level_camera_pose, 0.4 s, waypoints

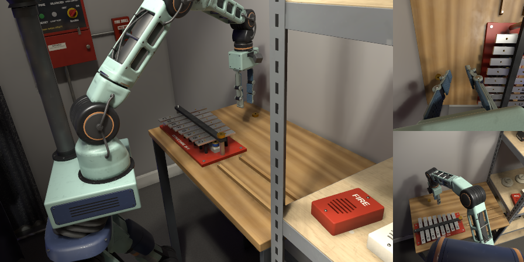R 132 462 1177, -1 100 -1, -73 -1 -68, 43. Base. Camera 577, -4 44 90, 99 10 0
R533615544499600499427499432043 B500500500

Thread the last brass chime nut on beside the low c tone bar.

R544621565500600500466500406043
